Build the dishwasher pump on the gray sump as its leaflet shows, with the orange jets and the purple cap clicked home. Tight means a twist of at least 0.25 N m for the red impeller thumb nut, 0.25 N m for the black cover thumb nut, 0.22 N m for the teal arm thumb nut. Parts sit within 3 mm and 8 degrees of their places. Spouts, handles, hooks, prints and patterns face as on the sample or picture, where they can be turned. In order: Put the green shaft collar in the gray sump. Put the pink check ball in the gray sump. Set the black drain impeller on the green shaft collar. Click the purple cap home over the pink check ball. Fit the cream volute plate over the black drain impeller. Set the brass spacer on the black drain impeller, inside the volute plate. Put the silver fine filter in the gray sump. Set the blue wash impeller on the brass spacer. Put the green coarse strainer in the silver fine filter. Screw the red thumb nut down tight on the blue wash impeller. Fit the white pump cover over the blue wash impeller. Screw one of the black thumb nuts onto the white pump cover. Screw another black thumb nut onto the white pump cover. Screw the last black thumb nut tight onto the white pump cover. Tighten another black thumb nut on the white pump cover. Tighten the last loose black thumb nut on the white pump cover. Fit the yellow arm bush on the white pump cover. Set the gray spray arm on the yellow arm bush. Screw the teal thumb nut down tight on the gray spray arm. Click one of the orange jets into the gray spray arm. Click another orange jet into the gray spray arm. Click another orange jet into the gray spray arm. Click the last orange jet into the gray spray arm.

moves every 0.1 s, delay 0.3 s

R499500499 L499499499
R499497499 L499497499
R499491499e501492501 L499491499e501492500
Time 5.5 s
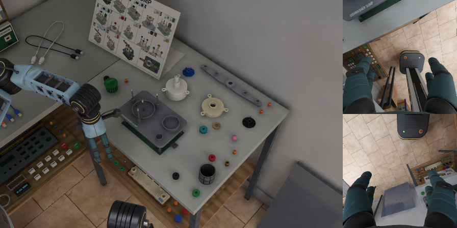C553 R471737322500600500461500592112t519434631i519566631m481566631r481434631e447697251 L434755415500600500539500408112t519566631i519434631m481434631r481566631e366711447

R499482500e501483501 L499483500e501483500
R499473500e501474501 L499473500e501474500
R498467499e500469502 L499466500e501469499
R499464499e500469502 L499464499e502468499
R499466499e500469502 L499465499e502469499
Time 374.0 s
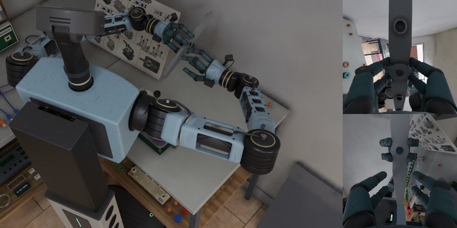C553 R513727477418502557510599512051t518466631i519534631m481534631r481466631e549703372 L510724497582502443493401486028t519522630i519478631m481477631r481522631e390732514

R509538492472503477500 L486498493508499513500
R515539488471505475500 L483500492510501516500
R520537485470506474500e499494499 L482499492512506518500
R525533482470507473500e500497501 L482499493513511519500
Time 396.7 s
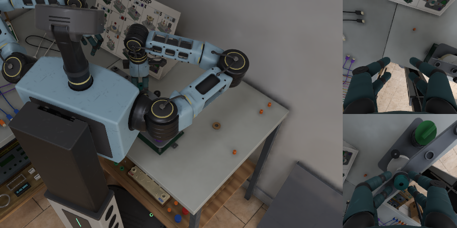C553 R467748471500600500501500400031t519478630i519525631m481525631r481476631e538704449 L418739508500600500591500459038t519527631i519473631m481473631r481527631e342686503

R488500468i500489499
R505500470i500490499
R519499484i500498500
R528499492i500501500
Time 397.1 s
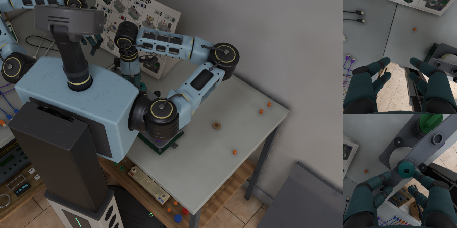C553 R459748470501600500501500400036t519475631i519528631m481525631r481476631e533704455 L418739509500600500591500459038t519527631i519473631m481473631r481527631e342686503

R531500494t501504499
R525501510t501508499
R513500528t501511498i500501500
R496500526t500509498
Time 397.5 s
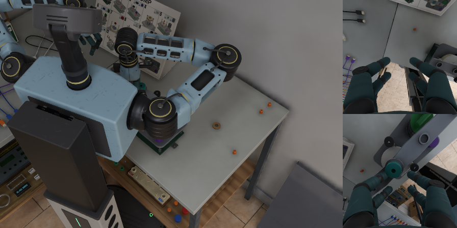C553 R462747465500600501502501400038t518469632i519523631m481525631r481476631e537704451 L417739509500600500591499459038t519527631i519473631m481473631r481527631e341686503

R481500513t500501500
R472500506t500498501
R470500504
R477500487i500492499
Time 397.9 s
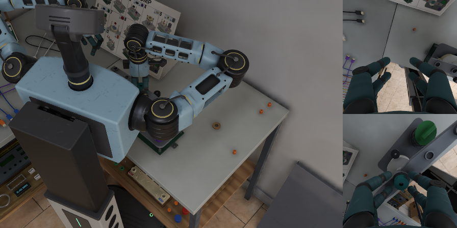C553 R467748471500600500501500400031t519478630i519525631m481525631r481476631e538705450 L418739508500600500591500459038t519527631i519473631m481473631r481527631e342686503

R488500468i500489499
R505500470i500491499
R519499484i500498500
R528499492i500501500
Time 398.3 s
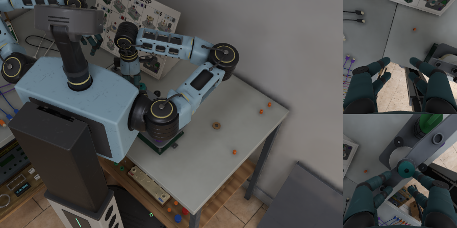C553 R459748470501600500501500400036t519476631i519528631m481525631r481476631e533704455 L418739509500600500591500459038t519527631i519473631m481473631r481527631e342686503

R532500492
R526500499t501508498
R516500509t500511498
R505500513t500510498
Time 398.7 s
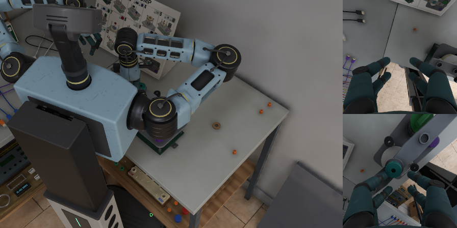C553 R463747465500600501502501400040t518468632i519524631m481525631r481476631e539705449 L417739509500600500591499459038t519527631i519473631m481473631r481527631e341686503

Rt500502499i500496499m500496499r500504499
Rt500498500i500501500m500500501r500500501
Rt500497501i500501500m500501500r500499500
hold
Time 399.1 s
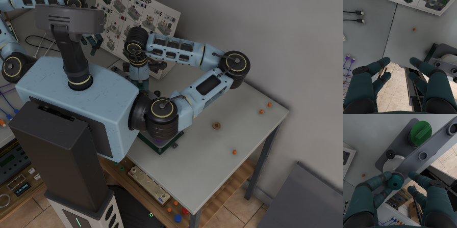C553 R468748467500600500502500400030t519478630i519524631m481525631r481475631e540705447 L418739508500600500591500459038t519527631i519473631m481473631r481527631e341686503

Rm500501500r500499500
hold
R500499501
R500499510
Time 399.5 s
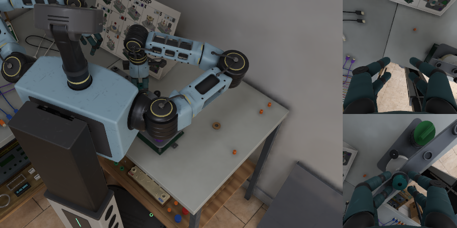C553 R468748468500600500501500400033t519475631i519524631m481525631r481475631e540705447 L418739509500600500591500459038t519527631i519473631m481473631r481527631e341686503

R498499518
R490500511
R481500500
R473500499e480494519
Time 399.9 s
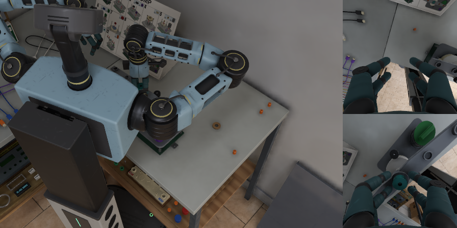C553 R468748470500600500501500400033t519475631i519524631m481525631r481475631e540705448 L418739509500600500591500459038t519527631i519473631m481473631r481527631e341686503

R469500501i500495500
R475500487i500492499
R487500469i500489499
R505500471i500491499
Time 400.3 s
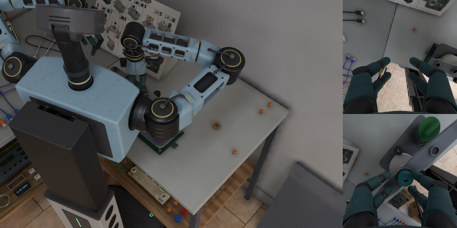C553 R464748471500600500502500400041t519475631i519532632m481525631r481475631e534704453 L418739508500600500591500459038t519527631i519473631m481473631r481527631e342687503

R520499484i500498500
R528499492i500501500
R531500494t500504499i500502500
R524501510t501508499
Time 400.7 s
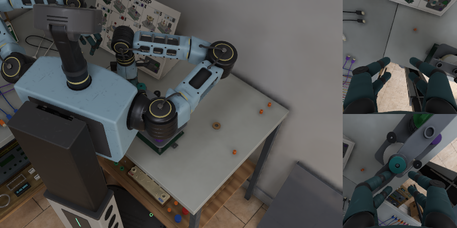C553 R459748465500600500501500400032t519474631i519523631m481525631r481475631e535703453 L417739509500600499591499459038t519527631i519473631m481473631r481527631e341687503

R513500528t501511499
R496500526t501509499
R482500513t500502500
R472500505t500498500
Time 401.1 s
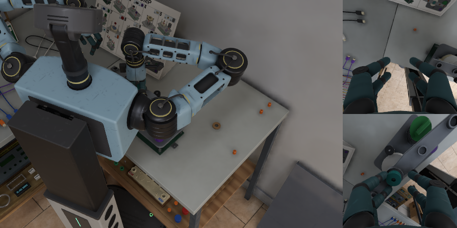C553 R468748466500600500502500400035t518473631i519524631m481525631r481475631e540705447 L418739509500600500591500459038t519527631i519473631m481473631r481527631e342687503

R469499503
R476500487i500492499
R488500469i500489498
R505500470
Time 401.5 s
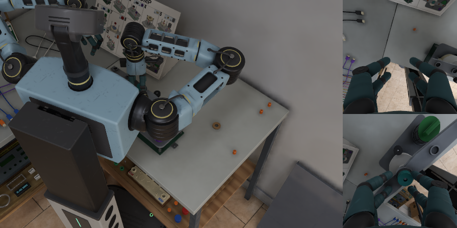C553 R463748471500600500502500400040t519477631i519533632m481525631r481475631e534704453 L418739508500600500591500459038t519527631i519473631m481473631r481527631e342687503

R519499484i500498500
R528499492i500501500
R532500494
R525501510t501508499
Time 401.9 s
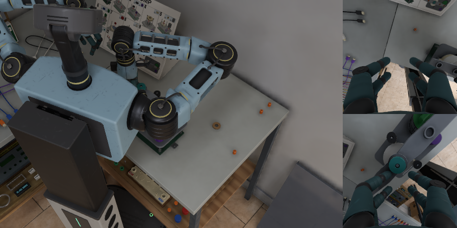C553 R459748465500600500501500400033t519474631i519523630m481525631r481475631e535704453 L417739509500600499591499459038t519527631i519473631m481473631r481527631e341687503

R513500528t500511498
R496500526t500509498
R481500513t500501500
R472500505t500498501
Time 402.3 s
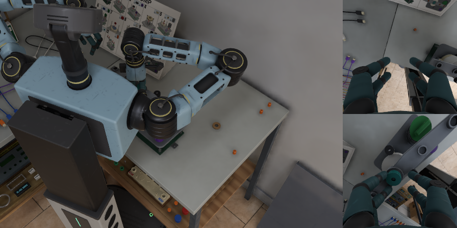C553 R468748466500600500502500400035t519473631i519524631m481525631r481475631e540705447 L418739509500600500591500459038t519527631i519473631m481473631r481527631e342687503

R470500504i500497500
R477500487i500492500
R488500469t500499500i500489499
R505499470i500491499
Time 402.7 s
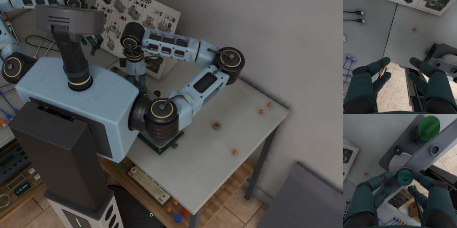C553 R463748471501600500502499400039t519476631i519532632m481525631r481475631e534705453 L418739509500600500591500459038t519527631i519473631m481473631r481527631e342687503

R519499484i500498500
R528499492i500501500
R532500494
R527501511t501507499
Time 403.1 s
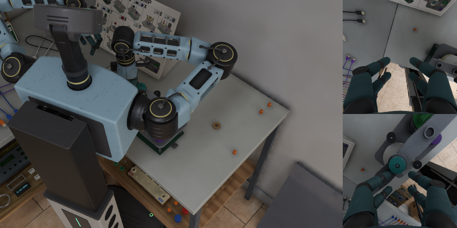C553 R459748466501600500501500400032t519475631i519523631m481525631r481475631e533704454 L417739509500600499591500459038t519527631i519473631m481473631r481527631e341687503

R517501528t502511498i500501500
R498500526t501511498
R481500512t500502500
R470500506t500499501
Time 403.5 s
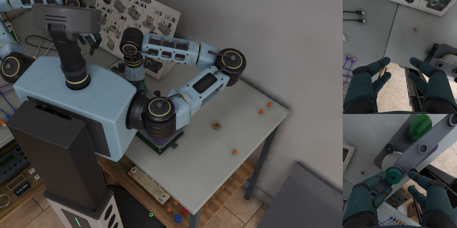C553 R467748466500600500502500400036t518472632i519524631m481525631r481475631e540706447 L418739509500600500591500459038t519527631i519473631m481473631r481527631e342686503

R468500505t500497501
R473499498t500498500i500494499
R485499488t500497500m500501500r500499500
R504500484i500491498
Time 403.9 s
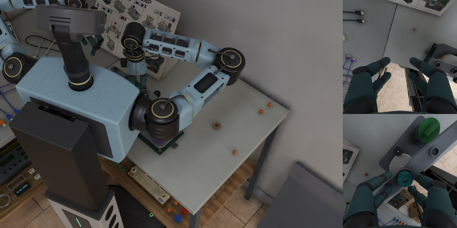C553 R464748471500600500502500400039t519477631i519532632m481525631r481475631e534705453 L419739509500600500591500459038t519527631i519473631m481473631r481527631e342687503

R519500487t500499500i500498499
R520500492i500501500r500499500
R513500496
hold
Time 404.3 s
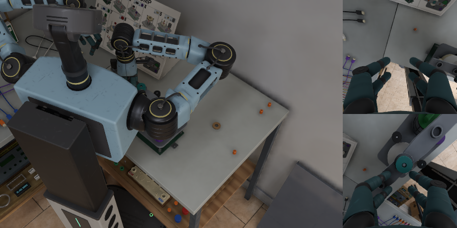C553 R459748469501600500502500400035t519474631i519525631m481526631r481475631e534705453 L417739509500600500591499459038t519527631i519473631m481473631r481527631e341687503

hold
hold
hold
hold
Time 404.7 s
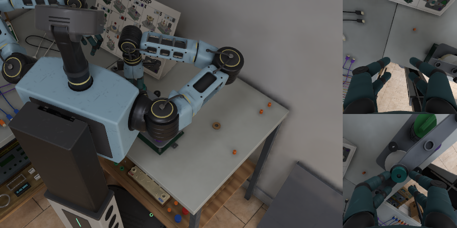C553 R464748468500600500501500400036t519474631i519526631m481526631r481474631e537705451 L418739509500600500591500459038t519527631i519473631m481473631r481527631e341687503

R500499499
R500499500t500511500i500489500m500489500r500511500
Rt500508498i500488497m500488497r500512497
Rt500501500i500497500m500496500r500504500
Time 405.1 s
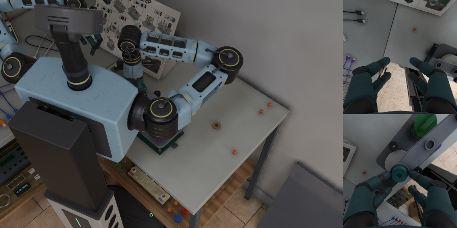C553 R463748468500600500501500400036t519474631i519526631m481526631r481474631e536705451 L418739509500600500591500459038t519527631i519473631m481473631r481527631e341687503

R500500499i500500499m500496500r500504500
Rt500513496i500481494m500485495r500515495
Rt500526489i500464482m500468483r500532483
Rt500534481i500454469m500461470r500539470
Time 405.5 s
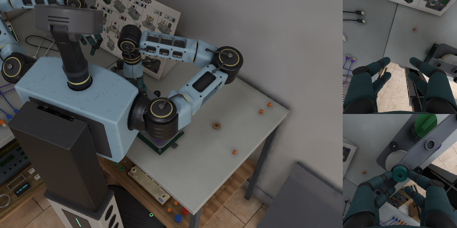C553 R463748468500600500501500400029t519477631i519523631m481518630r481482630e536705451 L418739509500600500591500459038t519527631i519473631m481473631r481527631e341687503

Rt500532482m500471476r500530476
R499499499500504500500t499532483i500454468m500471477r500529477
R499499500500511500500
R499499501500519500500
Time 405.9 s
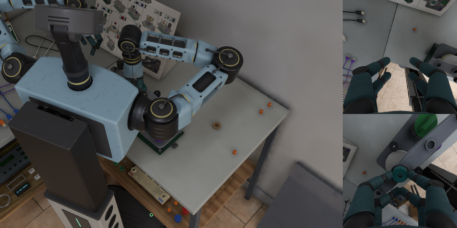C553 R464748469500600500501500400024t519481630i519521631m481505626r481495626e536705451 L418739509500600500591500459038t519527631i519473631m481473631r481527631e341687503

R499499502501523500500
R500499502501525500500t501529485i500456471m500473480r500527480
R500499502501526500500t501530485i500455471
R501499502500526500500t501531483i500454468m500471477r500529477
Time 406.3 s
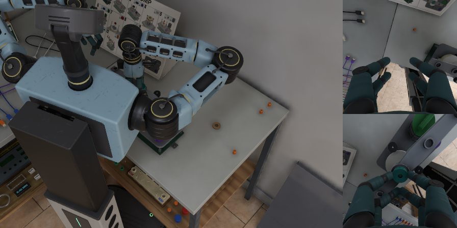C553 R464748469500600499489499401024t518481630i519521631m481505626r481495626e536705451 L418739509500600500591500459038t519527631i519473631m481473631r481527631e341687503

R501499502500526500500
R501499502500523500500
R502499501501519500500
R500500498500500500500
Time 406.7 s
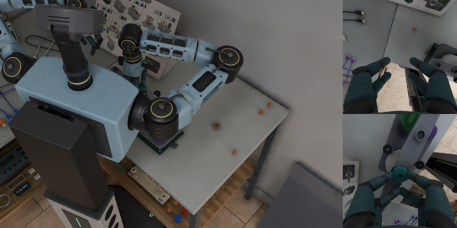C553 R464748470500600500463500407023t517481630i519520631m481505626r481495626e536704451 L418739509500600500591500459038t519527631i519473631m481473631r481527631e341687503

hold
hold
hold
hold
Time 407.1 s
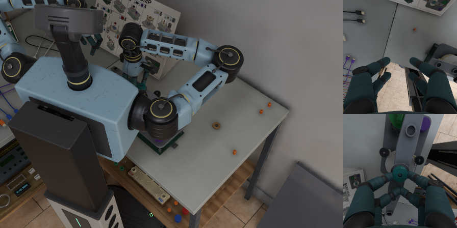C553 R464748471500600500451500413023t517481630i519520631m481505626r481495626e537704451 L418739509500600500591500459038t519527631i519473631m481473631r481527631e341687503

Rt502530485i499456470m500472479r500528479
Rt501515495i499476490m500485492r500515492
Rt500499500i500501500m500501500r500499500
Rt500498500i500502500m500502500r500498500
Rt500496500i500504500m500504500r500496500
Rt501495500i500506500m500512502r500488502
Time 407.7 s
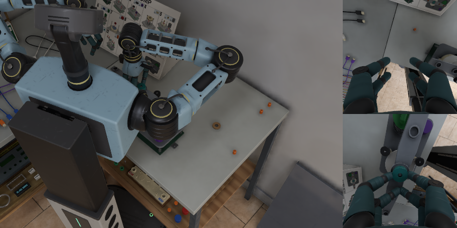C553 R464748471500600499455499411025t517480630i519521631m481506626r481494627e536704451 L418739509500600500591500459038t519527631i519473631m481473631r481527631e341687503

Rt501493500m500515503r500486503
R501499499t501497500i500502500m500514503r500486503
Rt501500500m500510502r500490502
R501498499t501502501i500499500m500506502r500494502
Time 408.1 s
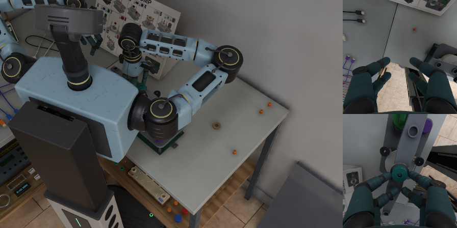C553 R464748471500600499455499411035t517475630i519526631m481513628r481487628e536704451 L418739509500600500591500459038t519527631i519473631m481473631r481527631e341687503

R500496499
R500495499m500502501r500498501
hold
hold
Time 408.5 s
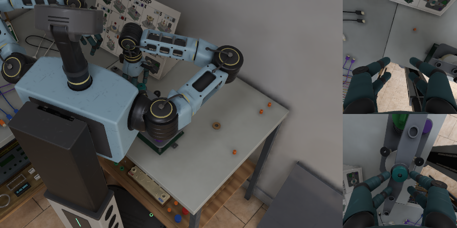C553 R464748471500600499454499411037t519474631i519527631m481525631r481475631e537704451 L418739509500600500591500459038t519527631i519473631m481473631r481527631e341687503

hold
R501498498 L499499499
R502490498 L495495501
R507481499500499500500t500505500i500495500m500495500r500505500 L488491504
R523478500500497500500e515487482 L479494508
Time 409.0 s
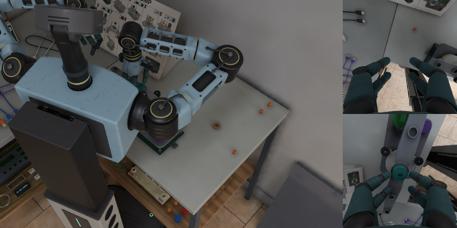C553 R464747471500600499454499411036t519474631i519526631m481526631r481474631e536704451 L418739509500600500591500459038t519527631i519473631m481473631r481527631e341687503

R541482502500494500500t500506500m500495500r500505500e527486466 L472500511
R557491502500492500500i500496500m500496500r500504500 L472504510
R566500503500490500500t500506498i500492498m500491498r500509498 L478505508
R569512503500490500500t500501500i500497500m500498500r500502500 L486503504
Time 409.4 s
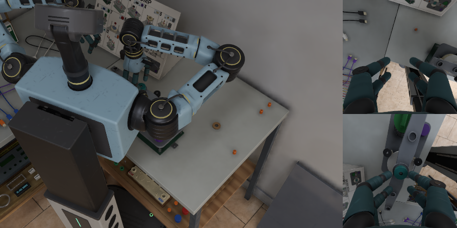C553 R467742471500600499456499410028t519478631i519523631m481522631r481478631e540700447 L413737511500600500591499459038t519527631i519473631m481473631r481527631e337689500

R569522503500490500500
R568530503500490499500
R567533503501491499500
R566534503501491499500r500499500 L500500499
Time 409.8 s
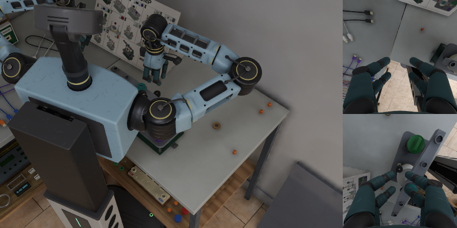C553 R487742472499600500465499406019t519483631i519518630m481517630r481483630e551703429 L407739514501600499591499459038t519527631i519473631m481473631r481527631e332693497

R566534502501491499500
R566534502501490498500
R566535503500490498500
R566535503500490499500
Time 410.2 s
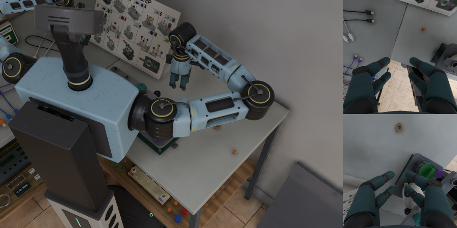C553 R508752474499600500475499403021t519482631i519519631m481518631r481482631e556709412 L406739514500600500591500459038t519527631i519473631m481473631r481527631e332693497

R566535503500491499500
R567534503501491499500
R566534503501491499500
R566534503501490499500
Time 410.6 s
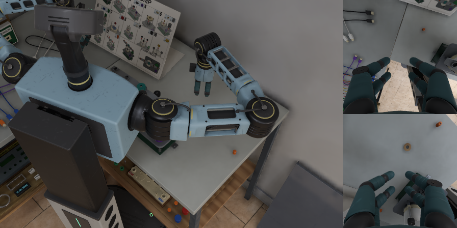C553 R526761475499600500484499401021t519481631i519519631m481518631r481481631e557710404 L406739514500600500591500459038t519527631i519473631m481473631r481527631e332693497

R566535503501490499500
R566535504501490498500
R565535504501491498500
R562532503501491498500
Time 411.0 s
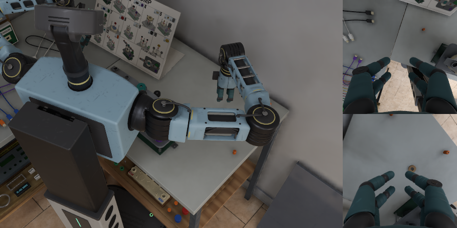C553 R550774476498600500496500400021t519481631i519519631m481518631r481481631e556713400 L406739514500600500591500459038t519527631i519473631m481473631r481527631e332693497

R556529503501492499500
R545524502501493499500
R533518501500495498500
R519510500500497498500
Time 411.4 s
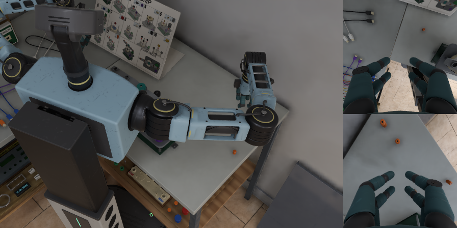C553 R570784477499600500506500400021t519481631i519519631m481518631r481481631e556716404 L407739514500600500591500459038t519527631i519473631m481473631r481527631e332693497

R509505500
hold
hold
hold
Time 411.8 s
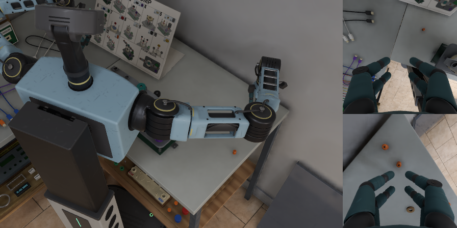C553 R581790477499600500511500401021t519481631i519519631m481518631r481481631e556718407 L407739514500600500591500459038t519527631i519473631m481473631r481527631e332693497

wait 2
R498499500 L498500500
hold
R498499500
hold
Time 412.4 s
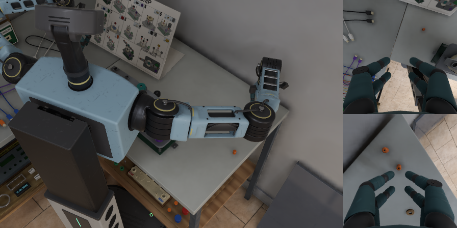C553 R581790478500600500511500401021t519481631i519519631m481518631r481481631e556718407 L406739514500600500591500459038t519527631i519473631m481473631r481527631e332693497

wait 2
R500506500
R501513500
R502519500
R501519500
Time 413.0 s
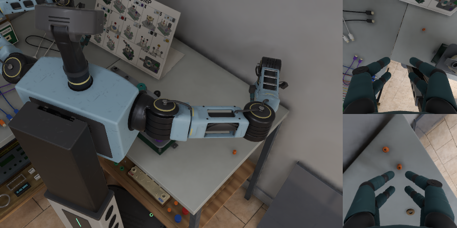C553 R581790478500600500511500401021t519481631i519519631m481518631r481481631e556718407 L406739514500600500591500459038t519527631i519473631m481473631r481527631e332693497

R501518500
R499515499
R499510499
hold
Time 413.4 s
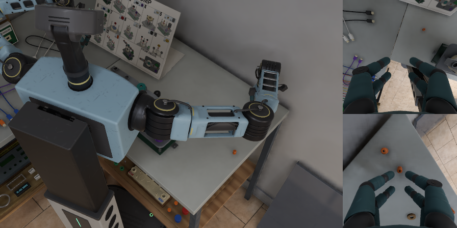C553 R582796478500600500511500401021t519481631i519519631m481518631r481481631e555720409 L406739514500600500591500459038t519527631i519473631m481473631r481527631e332693497

hold
Rt500505500i500496500m500495500r500504500
hold
Rt500506500i500496500m500495500r500504500
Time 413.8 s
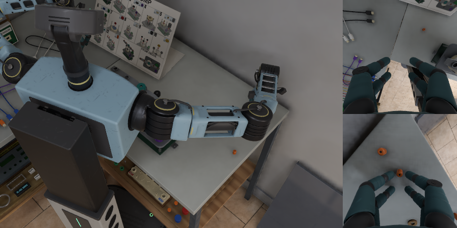C553 R582799478500600500511500401021t519481631i519519631m481518631r481481631e555721410 L406739514500600500591500459038t519527631i519473631m481473631r481527631e332693497

Rt500506500i500496500m500495500r500504500
Rt500505500i500496500m500495500r500504500
Rt500500499i500501500m500495500r500504500
Rm500495500r500504500
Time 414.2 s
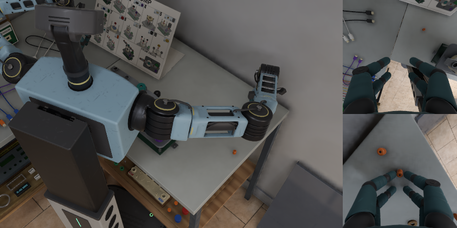C553 R582799478500600500511500401011t519487631i519515631m481514631r481485631e555721410 L406739514500600500591500459038t519527631i519473631m481473631r481527631e332693497

Rt500500499m500495500r500504500
Rm500496500r500504500
Rt500499500m500497500r500505500
Rr500505500
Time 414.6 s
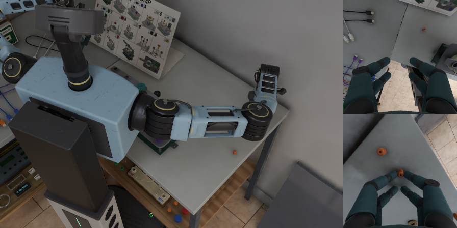C553 R582799478500600500511500401011t519488631i519516631m481509631r481489631e555721410 L406739514500600500591500459038t519527631i519473631m481473631r481527631e332693497

Rt500510496i500483493m500484491r500515492
Rt500521490i500468483m500469479r500529480
Rt500528483i500461472m500461466r500538468
Rm500462467
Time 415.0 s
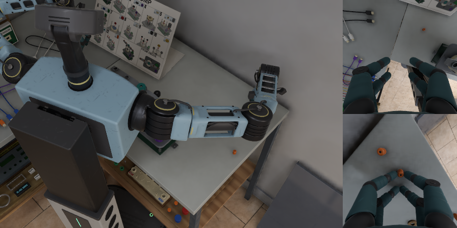C553 R582799478500600500511500401012t519487631i519515631m481506632r481493632e555721410 L406739514500600500591500459038t519527631i519473631m481473631r481527631e332693497

Ri500462472
hold
hold
R497490499
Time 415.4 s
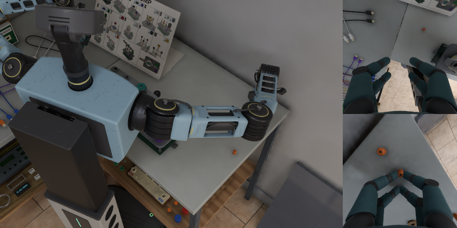C553 R582799478500600500511500401005t519491629i519512630m481504630r481495630e555721410 L406739514500600500591500459038t519527631i519473631m481473631r481527631e332693497

R492480499500499500500
R479471499500497500500e503487488
R465467499500494500500e503485485
R451465498500493500500
R443465498500492500500
